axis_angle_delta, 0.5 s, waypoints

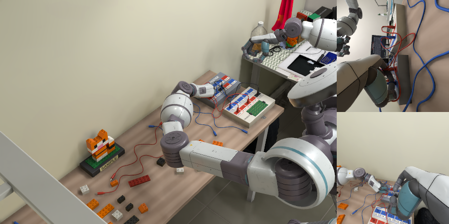R 634 -399 273, 0 57 -82, 100 1 0, 6, tips 24 39 134, 26 78 135, 9 54 92. L 817 -281 52, 50 -61 -61, 70 70 -12, 0, tips 22 -44 133, 27 -69 137, 9 -56 79. Camera -244 1157 1560, 50 -54 -68, -74 -67 -1

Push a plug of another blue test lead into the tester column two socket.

right position: 0.2 0.0 -0.1; rotation: 0.25 0.95 0.19 0.1; gripper: 0.6; thumb: 0.0 -0.1 0.0; index: -0.1 -0.1 0.0; middle: 0.0 0.0 0.0
left position: 0.1 0.1 -1.1; rotation: 0.29 -0.83 -0.48 0.2; thumb: 0.4 -1.6 -0.8; index: 0.4 1.7 -1.0; middle: 0.0 0.0 0.0
